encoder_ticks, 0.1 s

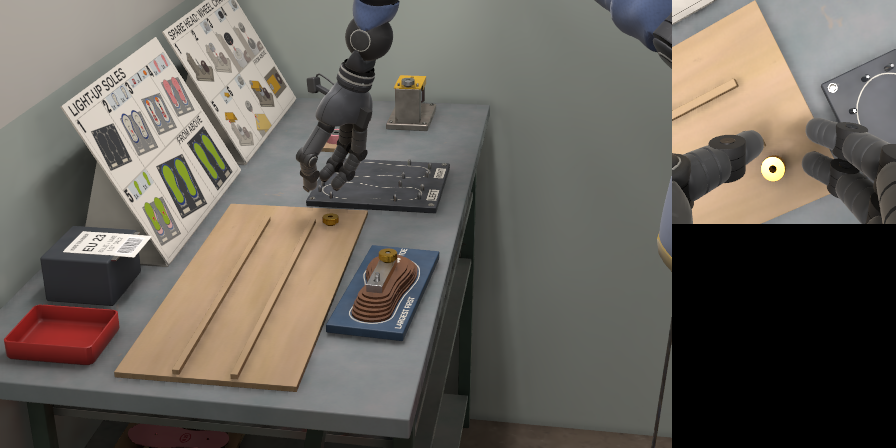R joints 133 69 -131 129 -77 -8 -75, 632 -478 82, 30 -13 -95, -74 -65 -15, 33, tips 0 -28 176, 15 27 178, -15 26 178. Torso joints 596. Camera 870 1295 789, -13 -90 -41, -99 16 -3
3561,2834,554,3514,1169,1954,1200,33,0,-28,176,15,27,178,-15,26,178,596

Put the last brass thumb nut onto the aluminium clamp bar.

3561,2834,553,3514,1169,1953,1202,33,0,-29,176,15,27,178,-15,27,178,596
